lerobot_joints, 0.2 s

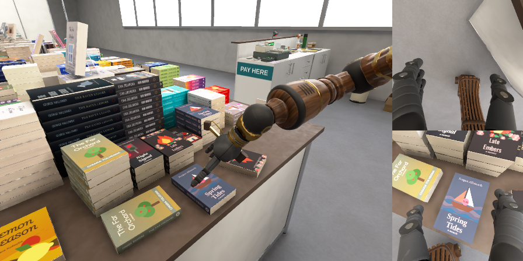R joints -27 62 121 22 -58 150, 461 -469 106, 56 -20 -80, -36 -93 -2, 126, tips 0 -79 143, 23 77 145, 0 77 145, -23 77 145. L joints 48 0 54 0 -103 90, 698 236 131, 0 0 -100, 0 -100 0, 126, tips 0 76 145, 23 -74 147, 0 -74 147, -23 -74 147. Torso joints 872. Camera 463 63 510, 4 -89 -46, -100 -4 -1
{"right_j1.pos": -26.5, "right_j2.pos": 61.9, "right_j3.pos": 120.8, "right_j4.pos": 22.2, "right_j5.pos": -57.5, "right_j6.pos": 150.2, "right_grip.pos": 100, "right_thumb_x.pos": 0.0, "right_thumb_y.pos": -78.6, "right_thumb_z.pos": 143.2, "right_index_x.pos": 23.0, "right_index_y.pos": 77.3, "right_index_z.pos": 145.1, "right_middle_x.pos": 0.0, "right_middle_y.pos": 77.3, "right_middle_z.pos": 145.1, "right_ring_x.pos": -23.0, "right_ring_y.pos": 77.3, "right_ring_z.pos": 145.1, "left_j1.pos": 48.3, "left_j2.pos": 0.0, "left_j3.pos": 54.5, "left_j4.pos": 0.0, "left_j5.pos": -102.8, "left_j6.pos": 90.1, "left_grip.pos": 100, "left_thumb_x.pos": 0.0, "left_thumb_y.pos": 75.8, "left_thumb_z.pos": 144.9, "left_index_x.pos": 23.0, "left_index_y.pos": -74.1, "left_index_z.pos": 146.5, "left_middle_x.pos": 0.0, "left_middle_y.pos": -74.1, "left_middle_z.pos": 146.5, "left_ring_x.pos": -23.0, "left_ring_y.pos": -74.1, "left_ring_z.pos": 146.5, "t1.pos": 871.8}

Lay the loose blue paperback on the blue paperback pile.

{"right_j1.pos": -16.5, "right_j2.pos": 53.1, "right_j3.pos": 117.0, "right_j4.pos": 28.5, "right_j5.pos": -72.9, "right_j6.pos": 150.6, "right_grip.pos": 100, "right_thumb_x.pos": 0.0, "right_thumb_y.pos": -78.9, "right_thumb_z.pos": 143.1, "right_index_x.pos": 23.0, "right_index_y.pos": 77.6, "right_index_z.pos": 145.1, "right_middle_x.pos": 0.0, "right_middle_y.pos": 77.6, "right_middle_z.pos": 145.1, "right_ring_x.pos": -23.0, "right_ring_y.pos": 77.6, "right_ring_z.pos": 145.1, "left_j1.pos": 48.3, "left_j2.pos": -0.1, "left_j3.pos": 54.5, "left_j4.pos": -0.1, "left_j5.pos": -102.8, "left_j6.pos": 90.1, "left_grip.pos": 100, "left_thumb_x.pos": 0.0, "left_thumb_y.pos": 75.8, "left_thumb_z.pos": 144.9, "left_index_x.pos": 23.0, "left_index_y.pos": -74.1, "left_index_z.pos": 146.5, "left_middle_x.pos": 0.0, "left_middle_y.pos": -74.1, "left_middle_z.pos": 146.5, "left_ring_x.pos": -23.0, "left_ring_y.pos": -74.1, "left_ring_z.pos": 146.5, "t1.pos": 871.8}
